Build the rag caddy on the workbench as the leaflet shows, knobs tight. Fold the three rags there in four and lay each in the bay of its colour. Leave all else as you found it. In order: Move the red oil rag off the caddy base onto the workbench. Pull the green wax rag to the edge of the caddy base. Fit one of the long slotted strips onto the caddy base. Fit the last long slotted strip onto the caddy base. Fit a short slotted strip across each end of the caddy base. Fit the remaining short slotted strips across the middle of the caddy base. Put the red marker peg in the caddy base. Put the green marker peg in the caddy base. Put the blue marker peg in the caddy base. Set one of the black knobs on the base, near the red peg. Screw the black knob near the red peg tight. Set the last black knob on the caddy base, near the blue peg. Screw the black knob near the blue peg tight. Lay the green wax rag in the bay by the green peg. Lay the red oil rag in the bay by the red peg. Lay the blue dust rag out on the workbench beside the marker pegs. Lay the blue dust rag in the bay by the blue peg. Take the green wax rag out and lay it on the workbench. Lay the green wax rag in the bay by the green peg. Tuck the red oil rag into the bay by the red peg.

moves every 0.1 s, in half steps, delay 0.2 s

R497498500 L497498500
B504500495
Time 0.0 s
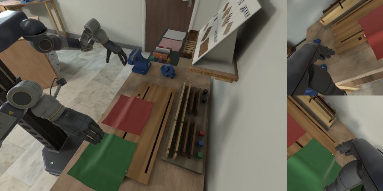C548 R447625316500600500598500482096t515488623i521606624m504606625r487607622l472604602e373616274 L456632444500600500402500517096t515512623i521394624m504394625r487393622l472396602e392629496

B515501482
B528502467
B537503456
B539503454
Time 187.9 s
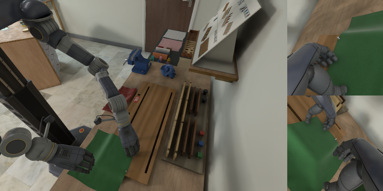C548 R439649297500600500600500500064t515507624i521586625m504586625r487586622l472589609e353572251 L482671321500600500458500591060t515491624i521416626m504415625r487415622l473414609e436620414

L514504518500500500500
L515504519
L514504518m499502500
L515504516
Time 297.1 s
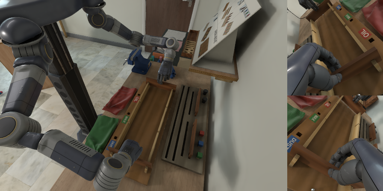C548 R486653304501600505534495594004t515538624i523556625m506556624r490543555l478542551e409593300 L529652422498600493535507594003t515463624i523445625m507445625r490457556l478458551e485618496

hold
hold
L497500503
hold
R497500503 L497500503
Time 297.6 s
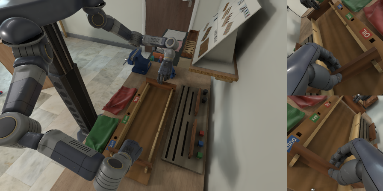C548 R486653304501600505534495594004t515538624i523556625m506556624r490543555l478542551e409593300 L529652422498600494534507594003t515463624i523445625m507445625r490457556l478458551e485618496

R497502503 L499502501
R499504501 L499506501
R499504501 L499508501
R499506501 L499508501
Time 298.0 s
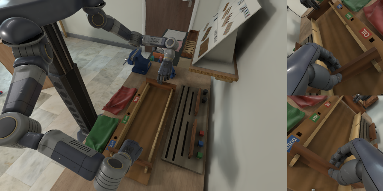C548 R486654304501600505534495594004t515538624i523556625m506556624r490543555l478542551e409593300 L529653422498600494534507594003t515463624i523445625m507445625r490457556l478458551e484618496

R497506500 L497508503
R497504503 L497508503
R497504503 L497510503
R499506501 L497512503
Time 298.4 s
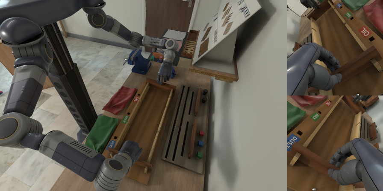C548 R486656304501600505534495594004t515538624i523556625m506556624r490543555l478542551e409594300 L529654422498600493534507594003t514463624i523445625m507444625r490457556l478458551e484619496

R499496501 L497496503t503480492
L495494503
hold
hold
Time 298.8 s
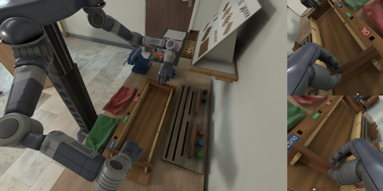C548 R486656304501600505534495594004t515538624i523556625m506556625r490543555l478542551e409594300 L529654422498600494534507594003t514463624i523445625m507444625r490457556l478458551e484619496

hold
hold
L495500503500500497500
L495498503498500496500
L495498503497500495500
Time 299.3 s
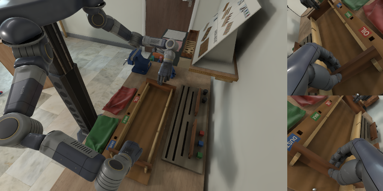C548 R486656304501600505534495594004t515538624i523556625m506556625r490543555l478542551e409594300 L529654422499600493534507594003t514463624i523445625m507444625r490457556l478458551e484619496

Rt502520492 L495498503497500495500
L495500503498500496500
L495500503498500496500
Lt504480492
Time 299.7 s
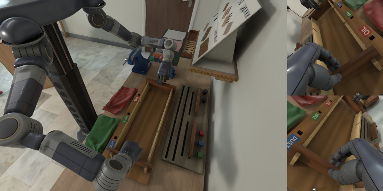C548 R486656304501600505534495594004t515538624i523556625m506556625r490543555l478542551e409594300 L529654422502600492534507594003t514463624i523445625m507444625r490457556l478458551e482620497

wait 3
R497500503 L497502503
R497502503 L497506503
R499502501 L496508502
R499504501 L496510502
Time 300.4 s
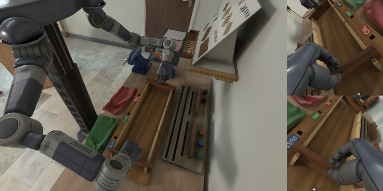C548 R486656304501600505534495594004t515538624i523556625m506556625r490543555l478542551e409594300 L529654422503600491534507594003t514463624i523445625m507444625r490457556l478458551e481621497

R499504501 L495512503
R499504501 L495514503
R497498503 L499498501500500500500t506480492m499510495
L495496503
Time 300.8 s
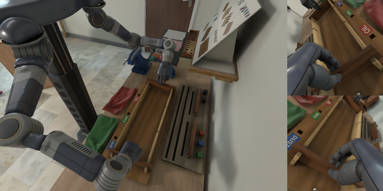C548 R486657304501600505534495594004t515538624i523556625m506556625r490543555l478542551e409595301 L529655422504600491534508594003t514463624i523445625m507444625r490457556l478458551e481621497

hold
hold
hold
hold
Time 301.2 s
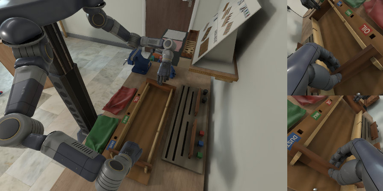C548 R486657304501600505534495594004t515538624i523556625m506556625r490543555l478542551e409595301 L529655422504600491534507594003t514463624i523445625m507444625r490457556l478458551e481621497

L497498503
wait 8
R499500501 Lt504488496i499506498m499506497
R499502501 Lt501498500i500501500m500501500
R499504501 Lt500501500i500499500m500499500
R499504501
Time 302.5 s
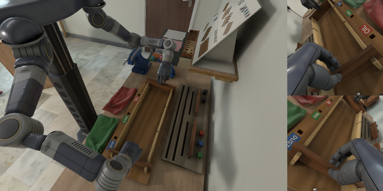C548 R486657304501600505534495594004t515538624i523556625m506556625r490543555l478542551e409595301 L529654422503600491534507594004t514463624i523444625m506444625r490457556l478458551e481621497

R497504503 Lt500501499i500499499m500499499
Lt500502500i500498500m500498500
R497500500 Lt501505500i500495500m500494500r500501502l500501502
Li500495500r500500504l500501503
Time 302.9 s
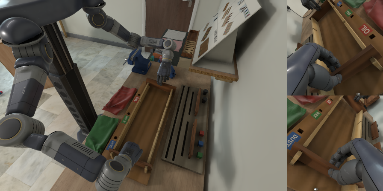C548 R486659304501600505534495594004t515538624i523556625m506556625r490543555l478542551e410596301 L529655422503600491534507594007t514465624i523442625m507442625r490457556l478458551e481621497

Lm500497500r500501504l501503504
Lr500503504l501501505
Lr500503504
Lr500502503l500499503
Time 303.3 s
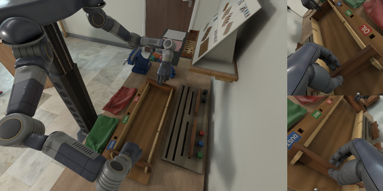C548 R486659304501600505534495594004t515538624i523556625m506556625r490543555l478542551e410596301 L529655422503600491534507594017t515470624i523437625m507437625r490458560l478460554e481621497

Lr500500502l500500502
R496500502 Lr500500502
hold
Lr500499501
Lr500499501
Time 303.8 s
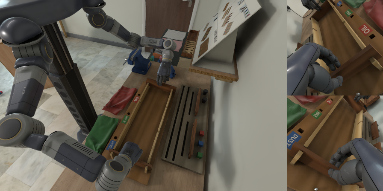C548 R486659304501600505534495594004t515538624i523556625m506556625r490543555l478542551e409596301 L529655422503600491534507594018t515470624i523437625m507437625r490460566l478461559e481621497

hold
L489498503501500501500
R497502500 L471498509503502503500
R496504502 L458498514504502504500
R496504502 L457498515504500504500
R496504502 L460496515503500505500
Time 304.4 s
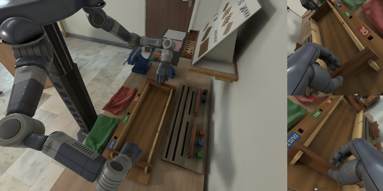C548 R486659304501600505534495594004t515538624i523556625m506556625r490543555l478542551e409596301 L525654423502600492534507594018t515470624i523437625m507437625r490460566l478461559e479623498

R497504500 L460496515503502505500
R497506500 L468498512
L483500507503500503500
hold
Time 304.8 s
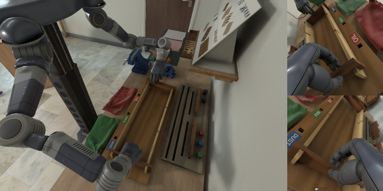C548 R486660304501600505534495594004t515538624i523556625m506556625r490543555l478542551e410596301 L517654426499600495535505594018t515470624i523437625m507437625r490460566l478461559e474625501

hold
L499498499
hold
R496504502 Lt500497500i500503500m500504500
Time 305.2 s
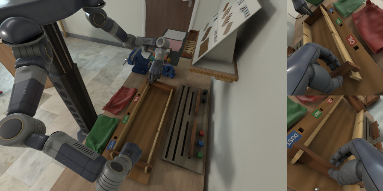C548 R486660304501600505534495594004t515538624i523556625m506556625r490543555l478542551e410596301 L516654427498600496534505594018t515470624i523437625m507437625r490460566l478461559e474625501

R496502502
R497500500 Lt500497501i500503501m500505500
R497498500 L497498500t500497501i500503501m500505500
R496498502t503519493 L497496500t500497500i500504500m500505500
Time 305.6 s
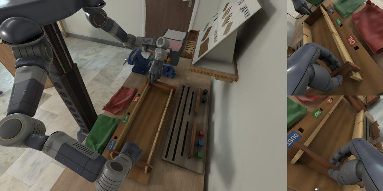C548 R486660304501600505534495594004t515538624i523556625m506556625r490543555l478542551e410596301 L516654426498600496534505594012t515467624i523440625m507441625r490460566l478461559e474625501

Lt500495500i500506500m500505500
Lt500499500i500506500m499500500
Li500506499m500500499
Lt501490497i499504498m499506497r500500499
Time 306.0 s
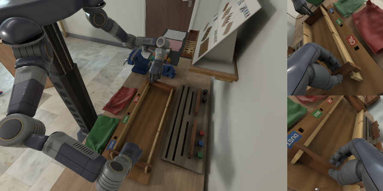C548 R486660304501600505534495594004t515538624i523556625m506556625r490543555l478542551e410596301 L516654426498600496534505594006t515466625i524444626m507444626r490460566l478461559e474625501

Lt502481493i498507496m499510496r500500497l501500497
Lt502474490i497511495m499512495
Lt502476490r500500497
Lr500500497l500500498
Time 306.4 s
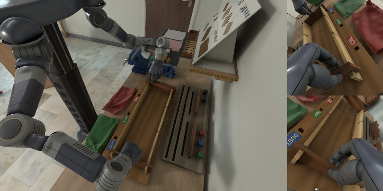C548 R486660304501600505534495594004t515538624i523556625m506556625r490543555l478542551e410596301 L516654426498600496534505594003t515464624i523445625m506445625r490460564l479461557e474625501

Lr500500497l500500498
Lm499512494r500500497l501499498
Lr500500497l501499498
L499500501
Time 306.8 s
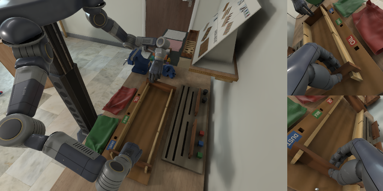C548 R486660304501600505534495594004t515538624i523556625m506556625r490543555l478542551e410596301 L515654426498600496534505594003t515464624i523445625m505445626r490460560l479460554e474625501

L499502501r500499498l500500498
R497498500 L499504501
L499508501
L499512501t503478491r499499499l500499499
L499514501500500500500
L499518501
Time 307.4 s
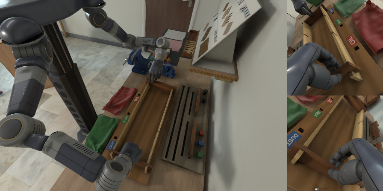C548 R486660304501600505534495594004t515538624i523556625m506556625r490543555l478542551e410596301 L516654426498600496534505594003t515464624i523445625m505445625r491459557l479460552e474625500

R499498501 L499494501r500499499l500499499
hold
R499498501
hold
